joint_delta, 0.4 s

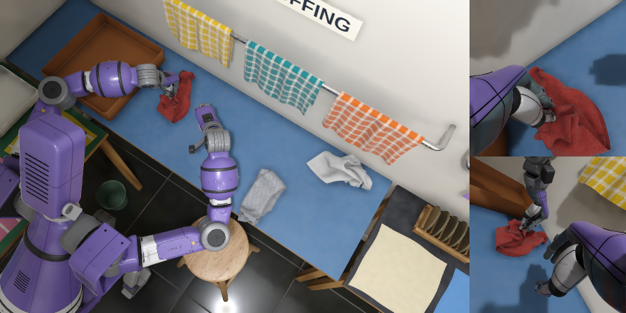R joints 111 44 -47 91 88 -68 -13, 639 -130 907, 17 22 -96, 59 76 28, 40, tips 15 19 124, 21 74 125, 4 75 125, -12 75 122. L joints 143 18 -102 67 84 -73 55, 687 59 842, -18 -1 -98, -98 -7 18, 0, tips 15 -40 125, 22 -53 126, 2 -49 125, -12 -47 121. Torso joints 215. Base. Camera 209 -551 2126, 30 19 -93, 57 -82 1

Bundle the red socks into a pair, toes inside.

R500500500500501500500501t500500500i500501500m500500500 L467455501396505499478500t505461479i497526487m503510494r500500500 B500500500
